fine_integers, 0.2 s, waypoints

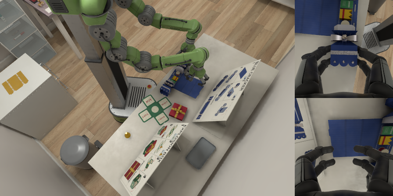R 536 -140 72, 5 -3 -100, -90 42 -5, 44, tips 18 -30 131, 18 30 131, -18 30 131, -18 -30 130. L 452 25 35, -15 -42 -90, -93 37 -2, 52, tips 18 34 146, 18 -34 146, -18 -34 146, -18 34 146. Base. Camera 424 -815 1183, -15 42 -90, 98 15 -9
53597,-13979,7201,-16728,26267,-734,4402,1843,-3014,13053,1842,2988,13061,-1842,2968,13072,-1842,-3000,13050,45192,2546,3464,15383,-22766,3769,5221,1795,3426,14628,1842,-3395,14597,-1842,-3395,14577,-1842,3407,14554,0,0,0

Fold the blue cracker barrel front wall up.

55802,-14950,5319,-16930,26586,286,4374,1843,-2934,13028,1842,3015,13070,-1842,2976,13063,-1842,-3008,13030,45276,2520,3409,15387,-22755,3780,3737,1843,2613,14444,1942,-2282,14406,-1742,-2137,14319,-1742,2156,14351,-14,-2,3
